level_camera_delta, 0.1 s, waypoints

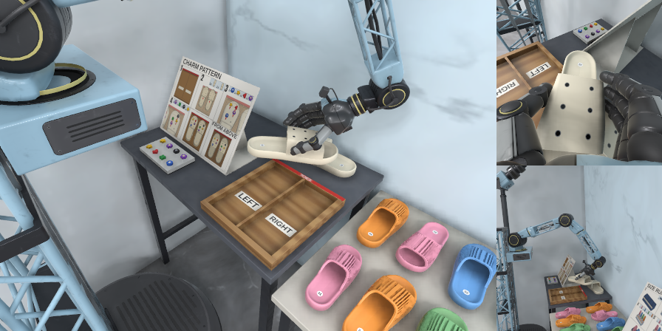R 150 466 761, -80 60 11, 5 -12 99, 92, tips 0 -61 176, 30 44 178, 0 55 178, -30 54 178. Camera 1399, 1 61 80, 100 -1 0

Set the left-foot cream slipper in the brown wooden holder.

R463511453499461500485t500514500i500500500m500490500r500489500
